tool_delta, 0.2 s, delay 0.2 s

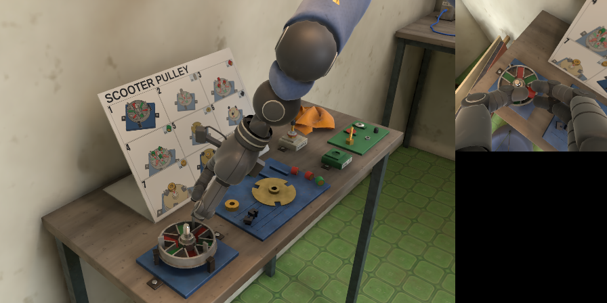R -50 529 685, -50 86 10, 17 -1 99, 5, tips 0 -16 159, 15 9 159, -15 14 161. Base. Camera 642, 0 51 86, 100 -1 0

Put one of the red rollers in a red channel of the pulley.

R529469548514501490495t500502498i500500500m500496498 B500500500
